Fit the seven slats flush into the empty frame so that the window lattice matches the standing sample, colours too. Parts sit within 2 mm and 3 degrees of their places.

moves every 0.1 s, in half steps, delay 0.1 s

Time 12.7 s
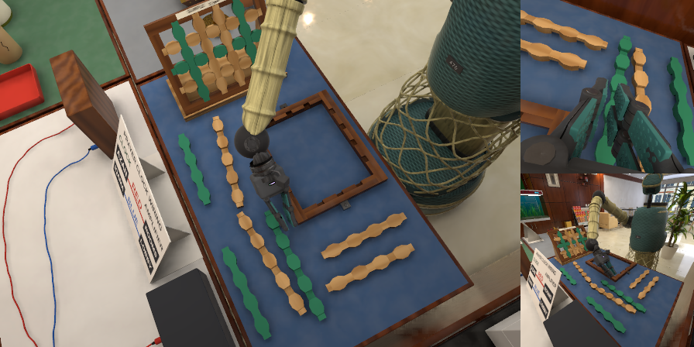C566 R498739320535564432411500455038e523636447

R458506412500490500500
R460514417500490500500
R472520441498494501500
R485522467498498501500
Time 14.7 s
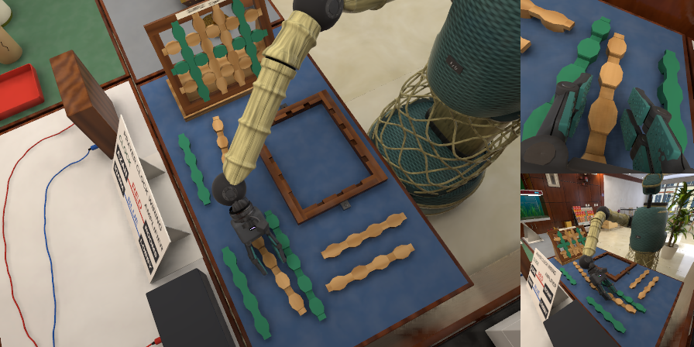C566 R488755300540564435415500448048e523661427

R502498499500500500460
R500498500500500500460
R500500500500500500467
hold
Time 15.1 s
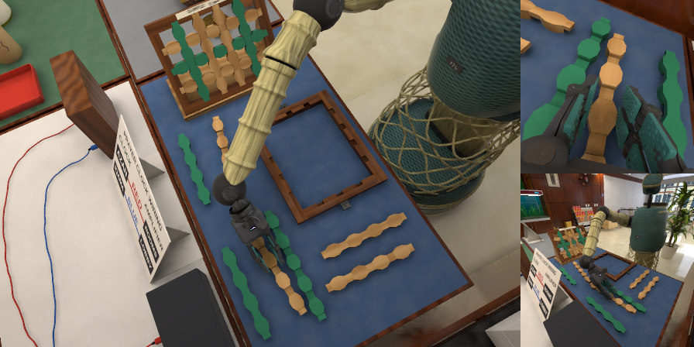C566 R488754300540564435415500448033e523661427

hold
R500482500
R503462505
R517446533
R533444564500502500500
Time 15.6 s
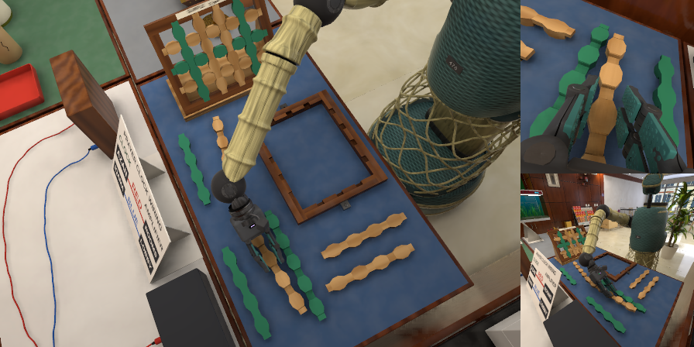C566 R489748303540564434415500448033e523654430

R543452586500504500500
R550468599
R554482604502502499500
R554486606502502499500
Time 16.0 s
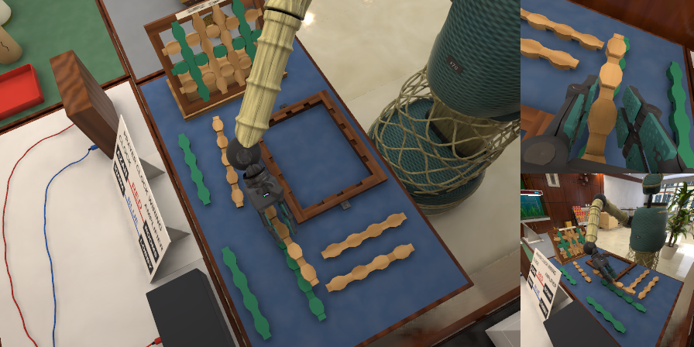C566 R500740322537564433413499451033e522635450

R555488608502502499500
R554492606502502499500
R554498606505502495500
R555500608506502490500
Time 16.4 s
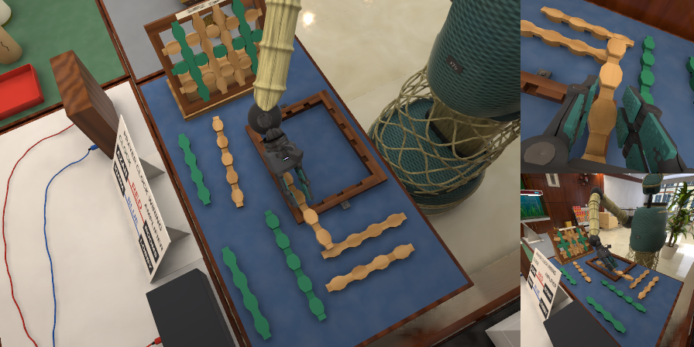C566 R512738345536564432411501454033e522624471

R555502608507502488500
R557504607509504487500e507474581
R556508605511504485500e509478576
R554512604509502485500
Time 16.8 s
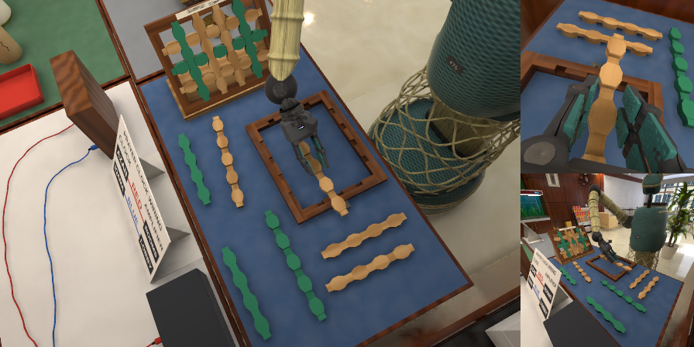C566 R525739368540564434410511457033e524619490

R551518600509502485500
R549524595509502487500
R536528567506500490500
R520528536503500495500
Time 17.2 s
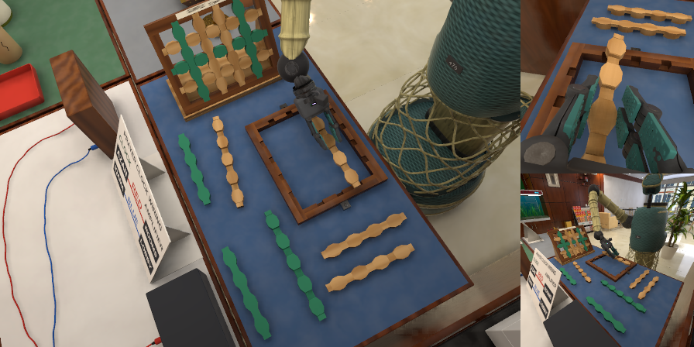C566 R535743386544563436411521460033e525618503

R506520515
R501506504502500499500
hold
hold
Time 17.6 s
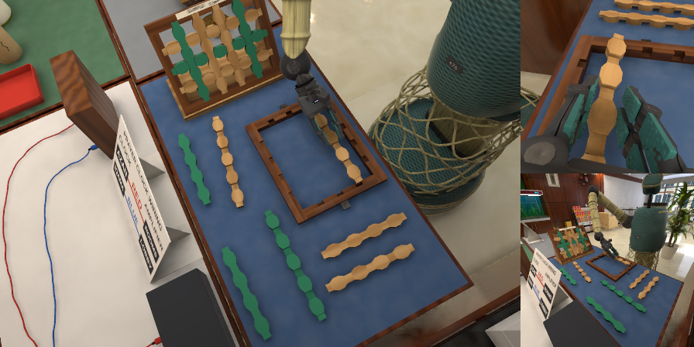C566 R536745388545563437411522460033e524619504

R500500500
hold
R502500499
R501502498502498499500
R499506498
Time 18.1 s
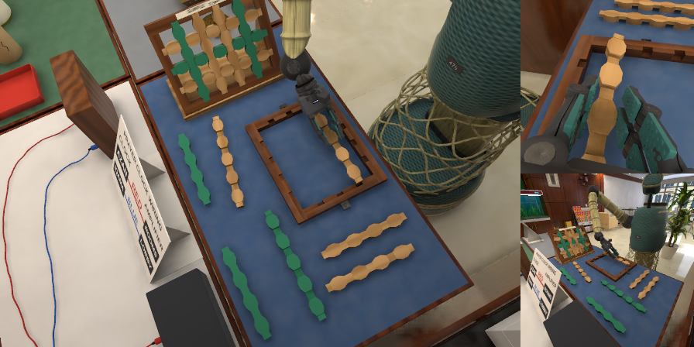C566 R536746388545563437411522460033e524619503

R499510498
R501510498
R504506493
R504504493498500501500
